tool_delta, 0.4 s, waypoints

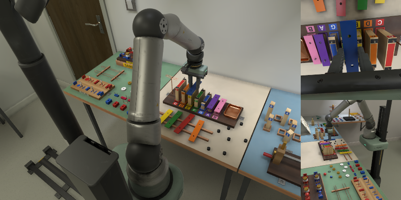R 144 657 840, 0 100 0, -82 0 57, 27. Base. Camera 810, -8 65 76, 99 12 0

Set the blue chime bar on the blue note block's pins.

R465446545500500499497 B500500500
